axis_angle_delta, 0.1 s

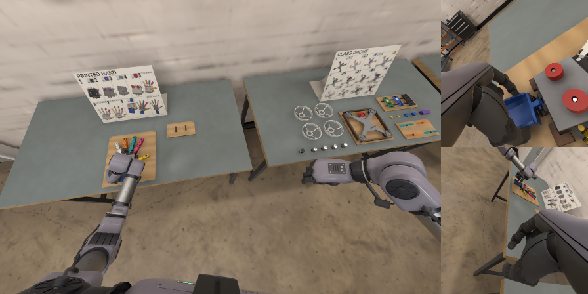R 350 -311 298, 0 0 -100, 9 100 0, 13, tips 15 27 124, 22 67 126, 5 44 74, -11 40 66, -27 38 59. L 335 561 32, 0 -2 -100, 37 -93 2, 33, tips 14 -11 124, 23 -75 125, 5 -44 67, -12 -41 59, -27 -39 54. Base. Camera 218 6 843, 39 4 -92, 11 -99 0

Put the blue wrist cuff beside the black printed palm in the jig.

right position: 0.0 0.0 0.0; gripper: 1.3; thumb: 0.0 0.0 0.0; index: 0.0 0.0 0.0; middle: 0.0 0.0 0.0; ring: 0.0 0.0 0.0; little: 0.0 0.0 0.0
left position: 0.0 0.0 0.0; gripper: 3.2; thumb: 0.0 0.1 0.0; index: 0.0 0.1 0.0; middle: 0.0 0.0 0.0; ring: 0.0 0.0 0.0; little: 0.0 0.0 0.0
base: 0.0 0.0 0.0
